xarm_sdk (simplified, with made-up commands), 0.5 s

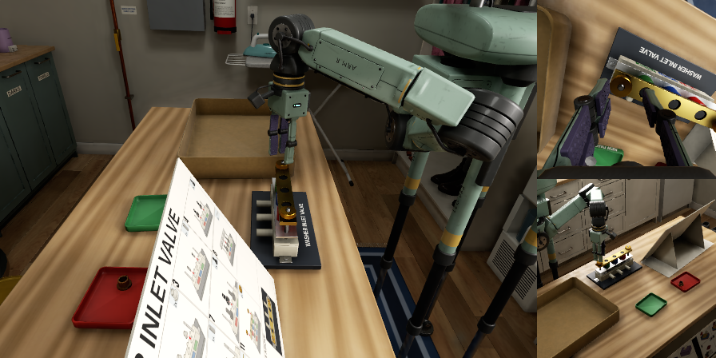R 574 147 1033, 0 1 -100, -40 92 1, 40. Base. Camera 638 844 1383, -4 -85 -52, -100 2 4
arm.set_servo_cartesian([574.4, 147.2, 1032.6, 179.7, 0.2, -156.3])
arm.set_gripper_position(282)
base.move(0.0, 0.0, 0.0)

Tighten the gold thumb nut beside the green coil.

arm.set_servo_cartesian([574.4, 139.1, 1030.8, 180.0, 0.3, -139.6])
